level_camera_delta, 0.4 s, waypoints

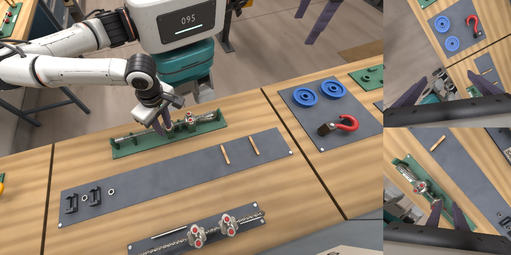R -122 529 292, 1 100 0, -56 0 -83, 31. L 345 347 551, -1 100 0, -6 0 -100, 128. Base. Camera 646, -4 87 48, 100 5 0

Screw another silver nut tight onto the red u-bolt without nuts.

R413503412499436501500 L500500500500500500500 B500500500
